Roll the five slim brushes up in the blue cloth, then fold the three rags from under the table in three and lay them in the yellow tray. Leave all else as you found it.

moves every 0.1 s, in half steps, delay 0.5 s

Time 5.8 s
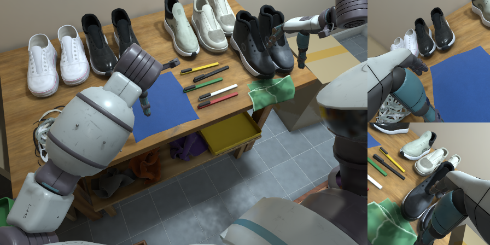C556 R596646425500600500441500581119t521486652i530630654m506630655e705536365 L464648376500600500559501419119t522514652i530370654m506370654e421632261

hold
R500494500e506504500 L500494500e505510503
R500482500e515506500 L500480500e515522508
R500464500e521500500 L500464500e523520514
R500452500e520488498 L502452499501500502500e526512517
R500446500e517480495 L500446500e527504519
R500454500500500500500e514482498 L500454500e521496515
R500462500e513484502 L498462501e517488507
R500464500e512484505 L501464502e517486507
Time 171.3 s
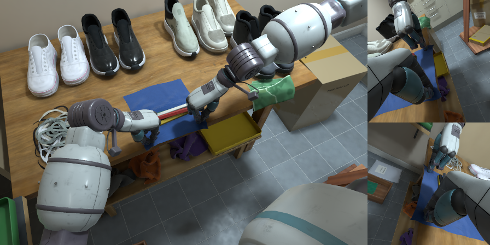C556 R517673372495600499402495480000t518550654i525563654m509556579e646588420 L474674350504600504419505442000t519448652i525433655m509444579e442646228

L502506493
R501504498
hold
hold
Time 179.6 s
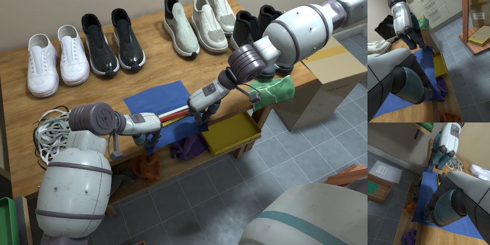C556 R518673370495600499402495480000t518549654i525563654m509556579e646588420 L475674348504600504419505442000t519448652i525434655m509444579e442645226

hold
hold
hold
hold
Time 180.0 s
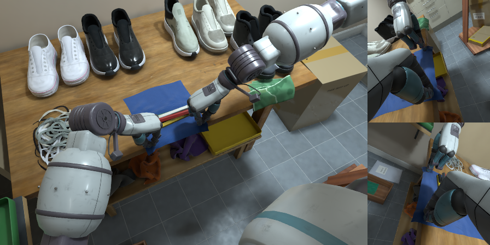C556 R518673370495600499402495480000t518549654i525563654m509556579e646588420 L475674348504600504419505442000t519448652i525434655m509444579e442645226

hold
hold
hold
hold
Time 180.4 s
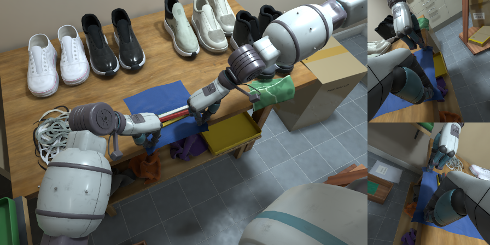C556 R518673370495600499402495480000t518549654i525563654m509556579e646588420 L475674348504600504419505442000t519448652i525434655m509444579e442645226

hold
hold
hold
hold
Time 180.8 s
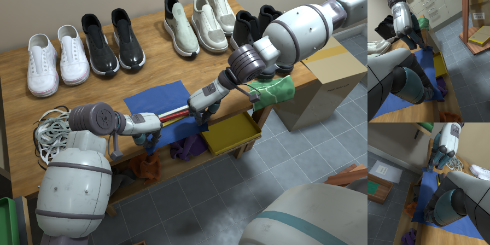C556 R518673370495600499402495480000t518549654i525563654m509556579e646588420 L475674348504600504419505442000t519448652i525434655m509444579e442645226

hold
hold
hold
hold
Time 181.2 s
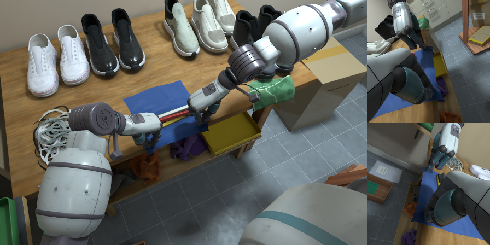C556 R518673370495600499402495480000t518549654i525563654m509556579e646588420 L475674348504600504419505442000t519448652i525434655m509444579e442645226

hold
hold
hold
hold
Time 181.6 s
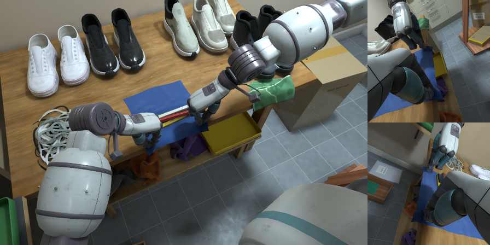C556 R518673370495600499402495480000t518549654i525563654m509556579e646588420 L475674348504600504419505442000t519448652i525434655m509444579e442645226

hold
hold
hold
hold
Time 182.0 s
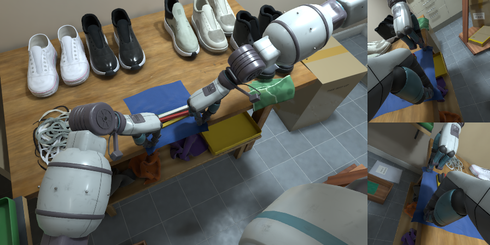C556 R518673370495600499402495480000t518549654i525563654m509556579e646588420 L475674348504600504419505442000t519448652i525434655m509444579e442645226

hold
hold
hold
hold
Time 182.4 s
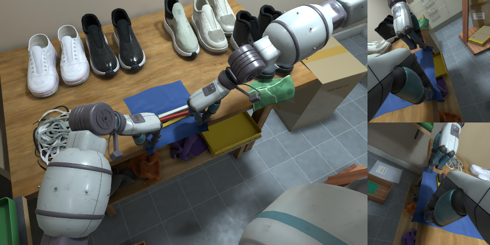C556 R518673370495600499402495480000t518549654i525563654m509556579e646588420 L475674348504600504419505442000t519448652i525434655m509444579e442645226

hold
hold
hold
hold
hold
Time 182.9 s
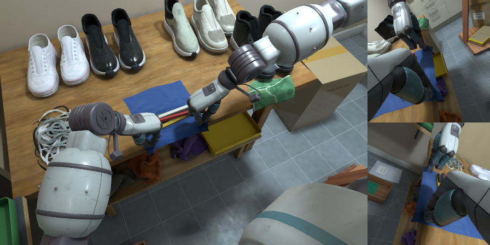C556 R518673370495600499402495480000t518549654i525563654m509556579e646588420 L475674348504600504419505442000t519448652i525434655m509444579e442645226

hold
hold
hold
hold
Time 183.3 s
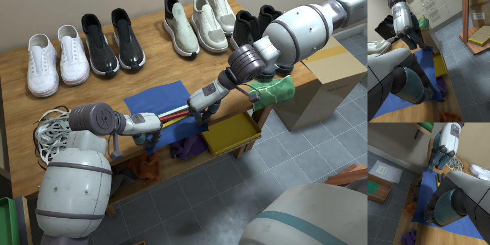C556 R518673370495600499402495480000t518549654i525563654m509556579e646588420 L475674348504600504419505442000t519448652i525434655m509444579e442645226

hold
R503482503 L497482497
R506460507 L493458496
R511446509e521460500 L489442493
R513450509 L488446489
R508470506 L491468492
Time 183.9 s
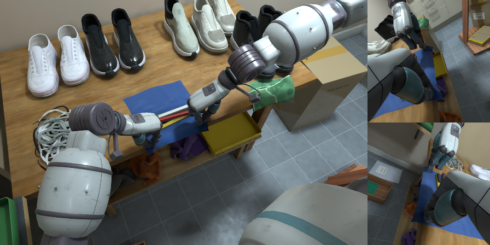C556 R518673370495600499402495480000t518549654i525563654m509556579e646588420 L475674348504600504419505442000t519448652i525434655m509444579e442645226

R503490503t503503500i500502501m500499503
Rt503502499i500503501m500498507
Rt502502499i500503501m500498509 L499500502
Rm500499508 Lt503497500i501505499m500500501
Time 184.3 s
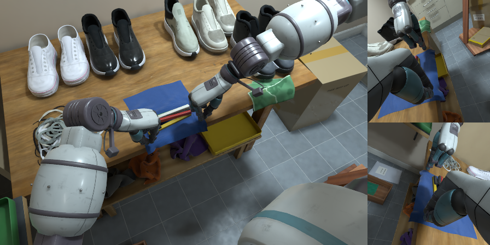C556 R519666371495600499402495480000t519549654i525562654m509556579e649584419 L474666347504600504419505442000t519448653i525434655m509444579e440643226

Rt502503499i500498499m500500506 Lt502498499i501504499m500501503
Rt502504499m500501503 Lm500501504 B499501499
Rt502505499i501496499m500501499 Lt501499500i500501500m500501506 B495504497
Rm500500497 Li500499500m500501507 B488510492
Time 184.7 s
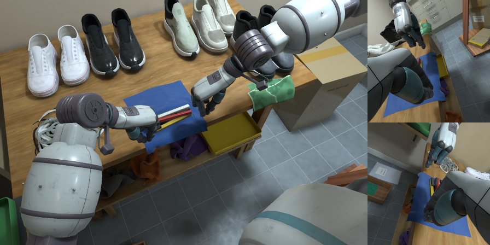C556 R520662372495600499402495480000t519549654i525565655m509554584e651581419 L473662346504600503419505442000t519448653i525434655m509444579e439641226

Rm500500496 Lt502498499m500500507 B481518487
R500496494501500502500t502502499i500498499 Li500499500m500500505 B474524482
Rt502501499i500500499m500500501 Lt502499499m500500503 B469529479
Rt501501499m500500503 Lt501497499m500500502 B465533476
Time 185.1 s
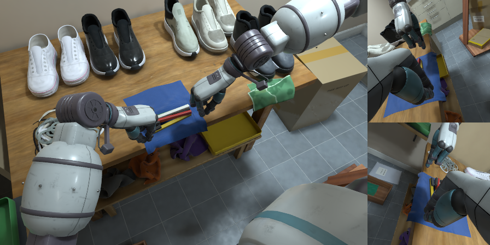C556 R520662372495600499402495480000t519550653i525566655m509554591e651581419 L473662346504600503419505442000t519451653i525436655m509445582e439641226

Rm500500504 L499500498t501496499i500499500 B462536474
B461536473
R499500498t501504499 Lm500500499 B462535474
B464533476
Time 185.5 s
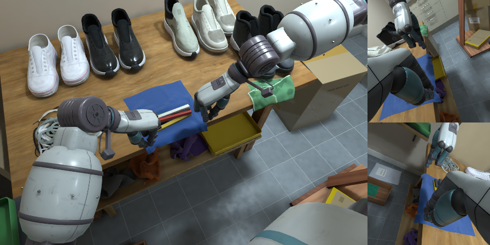C556 R524662363495600499401494484000t520549653i526564655m509554587e658581401 L475662340504600503417505445000t520452653i526436655m509446590e436641220

B468530478
Lt501497499i500498501 B473526481
B479520485
Rt501503499 B486513490
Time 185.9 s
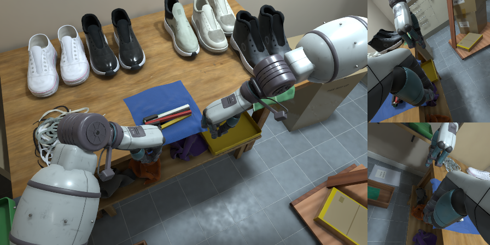C556 R529662348494600499401494491000t519547653i526563655m509554591e664581380 L479662328504600503413505451000t520452653i526437655m509446592e432641212

Ri500503501 Lt501496499i500500499m500500499 B493506495
Lt501496499m500500497
Lm500500497
Rt501505499i500499499m500500498 Lt501497499i500498500
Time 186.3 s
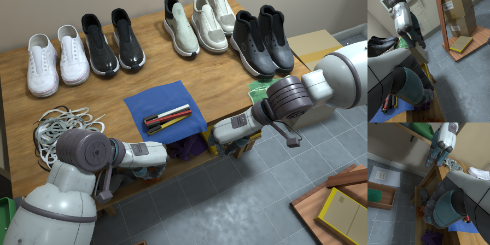C556 R533662333494600500400494497000t519547653i526563655m509554591e670581356 L481662316504600503410505457000t520452653i526437655m509446591e426641204

Rt501507498i500496498m500500497 Lm500500501
Ri501496498m500500496 Lt501497499
Rt501502499i500502500m500500496
Ri500503500m500500499
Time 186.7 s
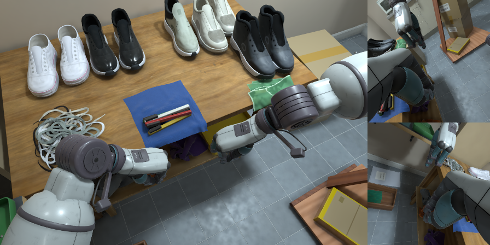C556 R534662329494600500400494499000t520548653i526565655m509554591e671581349 L482662313505600503409505458000t520452653i526437655m509446589e425641202

Rm500500502
hold
Rt501504499 Li500497501
Lt501497499
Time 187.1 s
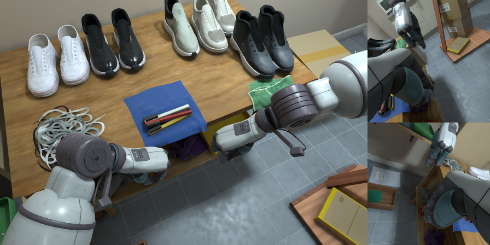C556 R534662329494600500400494499000t519548653i527562654m509554587e671581350 L482662313505600503409505458000t520453653i526437655m509446589e425641202

Rm500500499
Rt501503499 Lt501497499i501500500m500500498
Lt501495498i501503498
Lt501494498i501504498m500500496
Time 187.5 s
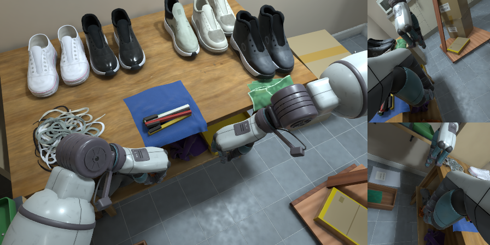C556 R534662329494600500400494499000t519547653i527563655m509554588e671581350 L482662313505600502409505458000t520453653i526437655m509446589e425641202

Lt501497499i500500499m500500496
Ri500503500 Lt501497499i500498500m500500498
Rm500500499
hold
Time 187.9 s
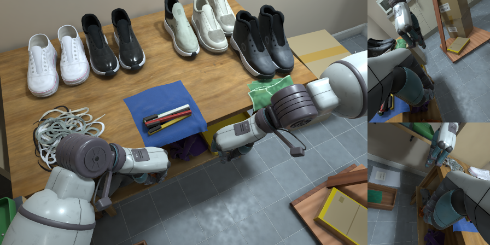C556 R534662329494600500400494499000t519547653i527563655m509554588e671581350 L482662313505600502409505458000t520451652i527435655m509446588e425641202

Lt501497499i500497500
Lm500500501
hold
Lt500497499
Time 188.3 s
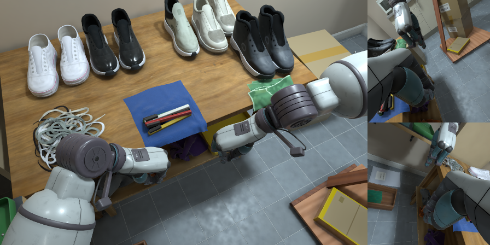C556 R534662329494600500400494499000t519547653i527563655m509554587e671581350 L482662313505600502409505458000t520452652i527437655m509446585e425641202

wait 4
Ri500504501
hold
Li500496501
Ri500503500 Lt501498499
hold
Rt500501499i501503500 Li500497500
Rt500500499i500508502m500500501
Rt500487502i499525504m499498515
Rt498461504i500550503m498513544 Lt500497499
Rt501447501i503560497m497548562
Rt502455497i504543495m498574548
Rt503473495i503520496
Rt501486497i501512497m500531503
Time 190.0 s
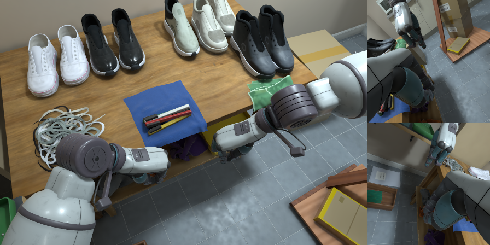C556 R534662329494600500400494499000t519547652i528565655m509554588e671581350 L482662313505600502409505458000t520453652i528437655m509446585e425641202

Rt500494498m500511499
Rm500505500
Rt500501500i500502499 Lt500501500
Lt500503501i499492502m500500501
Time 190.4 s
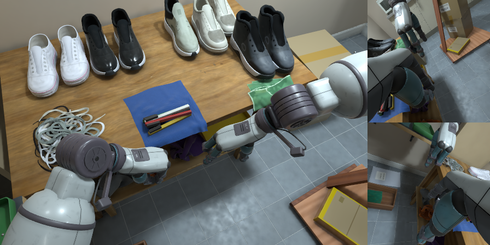C556 R534662329494600500400494499090t520498655i529619657m506597652e671581350 L482662313505600502409505458000t519452652i528437655m509446585e425641202

Ri500501500 Lt500515504i499474505m499500517
Lt499533504i500457504m498485547
Rt501501501 Lt501553499i503447499m497449563
Ri499501500 Lt502545496i504455494m498434548
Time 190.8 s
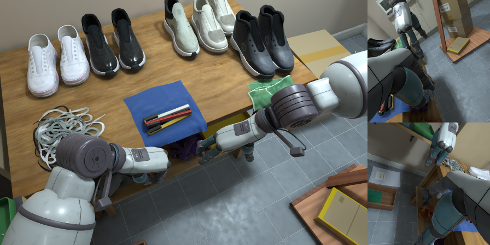C556 R534662329494600500400494499119t521484651i530629654m506629654e671581350 L482662313505600502409505458000t519452652i528437655m509446585e425641202

Li503474495m499447521
Lt501511498i501486496m500474503
Lt500506499m500485500
Li500498499
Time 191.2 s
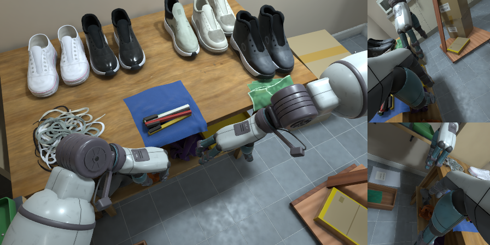C556 R534662329494600500400494499119t521485651i530629654m506631655e671581350 L482662313505600502409505458017t519468656i527414659m508446607e425641202

Rt500504501i500499500 Lt500501500m500499500
R501500502501502502500t500508501i500496500m500496500 L501500502502496499500t500496501i500504501m500507499
R500502506502506506500t500510501i500494500m500492500 L501502504503490497500t501492502i500507502m500511500
R499504511503510510500t500511500i500494499m500490500 L499502504507484494500t501489502i500510502m500511500
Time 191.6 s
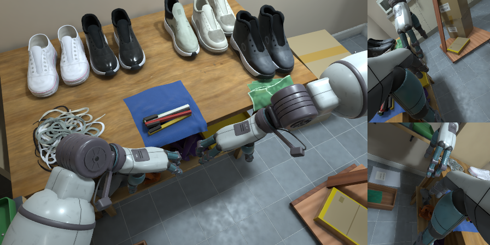C556 R534662329494600500400494499119t522487652i530628654m506631655e671581350 L482662313505600502409505458117t521513652i530371654m506379655e425641202

R498506515503516511500t500511500i501495499m500489500 L500504506508478493500t501488501i500511500m500511500
R499504517504518513500t499511500i501494499m500489500 L500504508510474493500t500490501i500511500m500511500
R499506517504518513500t499511500i500492500m500489500 L503506510512474492500t500494499i500509500m500511500
R499506517504518513500t500511500i500490500m500489500 L501506510512474492500t500496499i500509500m500511500
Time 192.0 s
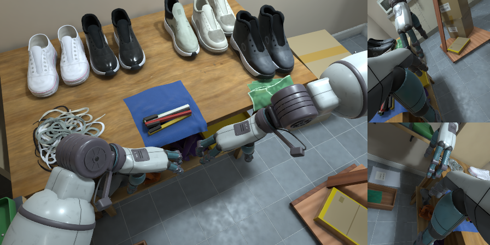C556 R533662329494600500400494500115t522491653i529623656m506630655e672581350 L482662313505600503410506458119t521515651i530370653m506375655e425641201

R499508517505518515500t500511500i500489500m500489500 L500506508510474493500t500494499i500510500m500511500
R499506517505518515500t500510500i500489500m500489500 L500504508510474493500t500491500i500510500m500511500
R499506517505518515500t500509500i500489500m500489500 L502506508511474495500t500490500i500510500m500511500
R497506518505518515500t500508500i500490500m500489500 L501506510513474494500t500490500i500511500m500505500
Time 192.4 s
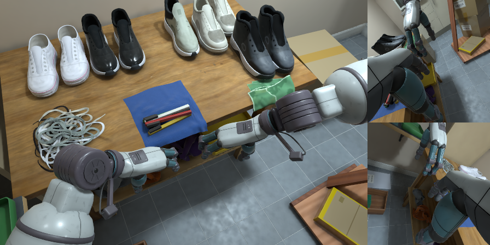C556 R533663332486599503401486510091t522505653i530616655m506616654e676587347 L482663315509599509417512445092t522500655i530385655m506389654e426642195

R497508518504516513500t500497500i500499500m500499500 L503506510512474492500t500490500i500511500m500504500
R497508518506516513500t500502500i500497500m500499500 L503506510510474493500t500490500i500505500
R497508518506518515500t500499500i500497500m500498500e511540480 L502506508510474493500t500490500i500504500
R496508516505518515500t500504500i500494500m500495500 L500506508512474492500t500498499i500504499m500502499
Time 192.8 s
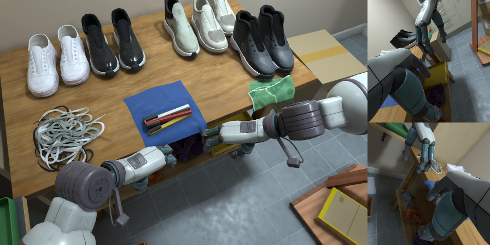C556 R532664337476597509406474523061t521519653i530600655m506600655e682598341 L482664318512597520432523430069t522491654i530398655m506405655e429646185

R500500500500500500500t500501500i500498500m500499500 L500500500500500500500t500500499i500502500m500501500
Rt501506499i500496499m500499499 Lt500498500m500499500
Rt501510498i500494498m500497499 Lt500497500i500501500m500500501
Rt501512498i500493498m500496499 Lt500493499i500504499m500502499
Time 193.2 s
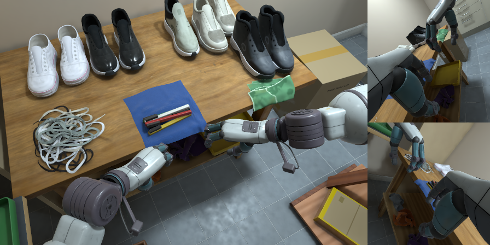C556 R531665341469594515412466532054t521521653i530595655m506595655e684604338 L483665320512595528446530421050t522480654i530409655m506410655e432649180

Lt500489498i500507498m500504499
Rt499494502i500505502m500500501 Lt499500500i500498500m500499500
R498494499i500506502e505508494 L499496498
R498482499e507520483 L500484500e490474501
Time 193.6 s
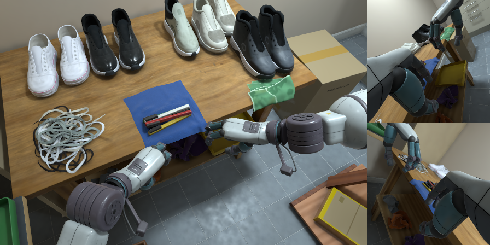C556 R531666342467593517414463535044t522526653i530589654m506592654e685606337 L483665321512594531450533420044t522476653i530411655m506411654e434650178

R498468501i500501500e509518474 L500466500e485454500
R501456502t500499500e508506472 L501454502e485442500
R501446502502500501500e507496473 L498446501501500502500e487438500
R501442502e505490475 L498442501e488438502
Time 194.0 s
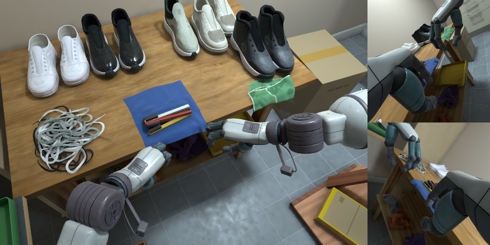C556 R531666342467593517414463535036t522531653i530587654m506589654e685607337 L483665321512594531450533420036t521469652i530414654m506412654e434650178

R500448500e504484480 L500446500502500499500e492442500
R500454500e501480483 L501454502e496446499
R498458501e501478483 L500458500e498448499
R498456501e501476483 L498458501e498448499
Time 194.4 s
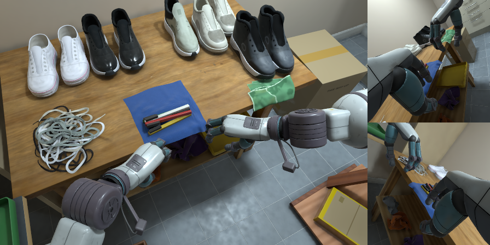C556 R531659342467593517414463535042t521527654i530589655m506589655e686609333 L483658321512594531450533420042t521473653i530411654m506411654e431642179

R500458500e501474481 L498458501e499448498
R500458500e501472481 L500458500e499446498
R500458500e500472479 L502456499e501446498
R502460499e501474477 L502460499e503446497
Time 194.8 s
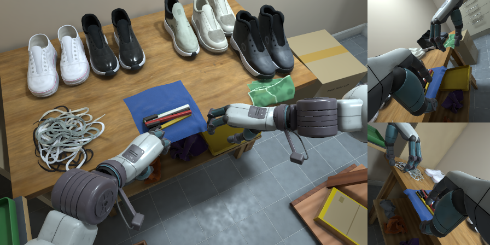C556 R531648342467593518414463535042t521527654i530589655m506589655e687605329 L483647321512594532450533420042t521473653i530411654m506411654e429629179

R501462498e500478473 L500464500e503446495
R501474498e499482469 L499474498e505448494
R501490498e499492467 L501488496498500499500e508458493
R501502496498500499500e498508473 L503504495e505480496
